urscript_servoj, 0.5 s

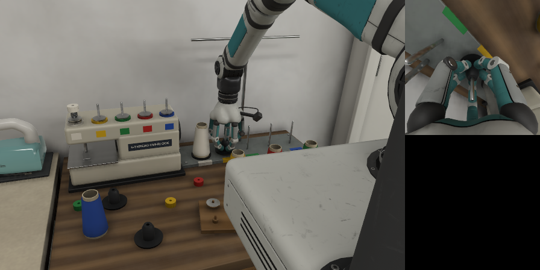R joints 0 65 69 0 46 -83, 715 4 40, 0 0 -100, 12 99 0, 19, tips 0 -18 146, 18 -6 146, 11 14 146, -10 14 146, -17 -6 146. Torso joints 748. Base. Camera -156 340 524, 86 -26 -44, -28 -96 2
servoj([-0.0038, 1.1374, 1.2086, 0.0026, 0.7947, -1.4485])
rq_move(224)
set_thumb([0.000, -0.018, 0.146])
set_index([0.018, -0.006, 0.146])
set_middle([0.011, 0.014, 0.146])
set_ring([-0.010, 0.014, 0.146])
set_little([-0.017, -0.006, 0.146])
set_torso([0.748])
set_base([0.000, 0.000, 0.0000])

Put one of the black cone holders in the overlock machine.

servoj([-0.0037, 1.1443, 1.2065, 0.0024, 0.7862, -1.4483])
rq_move(212)
set_thumb([0.000, -0.022, 0.147])
set_index([0.022, -0.007, 0.146])
set_middle([0.013, 0.018, 0.146])
set_ring([-0.014, 0.018, 0.146])
set_little([-0.021, -0.007, 0.146])
set_base([0.000, 0.000, -0.0001])
